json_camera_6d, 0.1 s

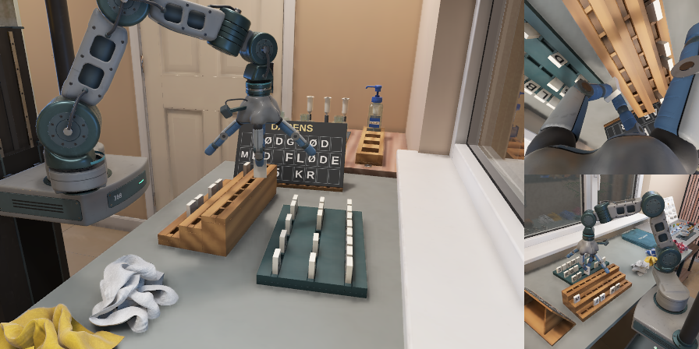R -5 -41 983, 2 92 39, 7 -39 92, 6, tips 0 -12 158, 126 0 136, 0 13 159, -126 0 136. Base. Camera 449, 1 -94 -33
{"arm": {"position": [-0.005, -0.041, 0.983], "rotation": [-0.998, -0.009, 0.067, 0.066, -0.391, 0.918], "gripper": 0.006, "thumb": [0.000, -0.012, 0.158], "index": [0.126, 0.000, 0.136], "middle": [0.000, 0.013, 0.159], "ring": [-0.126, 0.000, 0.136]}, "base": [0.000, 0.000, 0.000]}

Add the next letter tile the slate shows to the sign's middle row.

{"arm": {"position": [-0.030, -0.055, 1.019], "rotation": [-0.957, 0.133, -0.257, -0.289, -0.382, 0.878], "gripper": 0.000, "thumb": [0.000, -0.006, 0.155], "index": [0.126, 0.000, 0.136], "middle": [0.000, 0.005, 0.155], "ring": [-0.125, 0.000, 0.136]}, "base": [0.000, 0.000, 0.000]}
